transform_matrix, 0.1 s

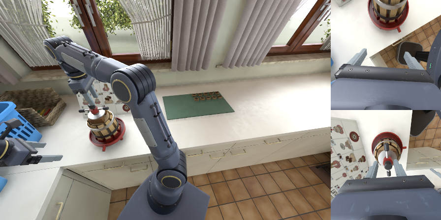R 527 -239 313, 0 0 -100, -64 77 0, 45. L 523 14 217, 3 -42 -91, -100 -8 0, 110. Base. Head -59 46. Camera 16 -69 664, 36 -59 -72, -86 -52 0
right matrix: -0.769 -0.639 -0.002 0.527 -0.639 0.769 -0.002 -0.239 0.003 0.000 -1.000 0.313; gripper: 0.045
left matrix: 0.076 -0.997 0.031 0.523 -0.904 -0.082 -0.421 0.014 0.422 0.004 -0.907 0.217; gripper: 0.110
base: 0.000 0.000 0.000
head: -1.027 0.804

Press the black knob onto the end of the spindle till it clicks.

right matrix: -0.770 -0.638 -0.002 0.494 -0.638 0.770 -0.003 -0.285 0.004 -0.001 -1.000 0.323
left matrix: 0.076 -0.997 0.031 0.523 -0.904 -0.082 -0.419 0.014 0.421 0.003 -0.907 0.217
